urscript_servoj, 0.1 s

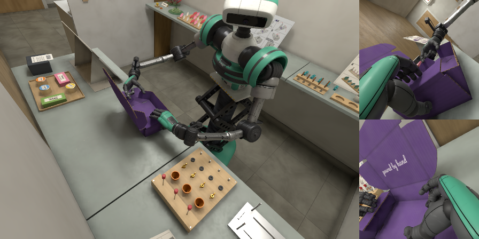R joints 36 36 -27 77 115 -52 1, 575 -118 894, -19 94 -28, 98 20 0, 50, tips 16 1 124, 15 88 126, 6 44 75, -10 40 66, -22 39 59. L joints 23 25 -8 94 96 -66 -74, 528 103 886, 30 -59 -75, -16 74 -65, 55, tips 15 -11 125, 21 -82 125, 4 -82 125, -13 -83 121, -27 -84 110. Torso joints 237. Base. Camera 779 671 1574, -37 -57 -73, -89 45 11
servoj([0.6232, 0.6234, -0.4717, 1.3389, 2.0092, -0.9044, 0.0236]) # right
rq_move(123) # right
set_thumb([0.016, 0.001, 0.124]) # right
set_index([0.015, 0.088, 0.126]) # right
set_middle([0.006, 0.044, 0.075]) # right
set_ring([-0.010, 0.040, 0.066]) # right
set_little([-0.022, 0.039, 0.059]) # right
servoj([0.3992, 0.4337, -0.1417, 1.6403, 1.6779, -1.1521, -1.2979]) # left
rq_move(108) # left
set_thumb([0.015, -0.011, 0.125]) # left
set_index([0.021, -0.082, 0.125]) # left
set_middle([0.004, -0.082, 0.125]) # left
set_ring([-0.013, -0.083, 0.121]) # left
set_little([-0.027, -0.084, 0.110]) # left
set_torso([0.237])
set_base([0.000, 0.000, 0.0000])

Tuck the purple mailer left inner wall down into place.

servoj([0.6174, 0.6174, -0.4690, 1.3339, 2.0115, -0.9024, 0.0115]) # right
rq_move(134) # right
set_thumb([0.011, 0.006, 0.123]) # right
set_index([0.014, 0.088, 0.125]) # right
set_middle([0.006, 0.043, 0.075]) # right
set_little([-0.022, 0.040, 0.059]) # right
servoj([0.3994, 0.4320, -0.1403, 1.6396, 1.6804, -1.1519, -1.3004]) # left
rq_move(110) # left
set_thumb([0.015, -0.012, 0.125]) # left
set_index([0.021, -0.081, 0.125]) # left
set_middle([0.004, -0.081, 0.126]) # left
set_base([0.000, 0.000, 0.0002])
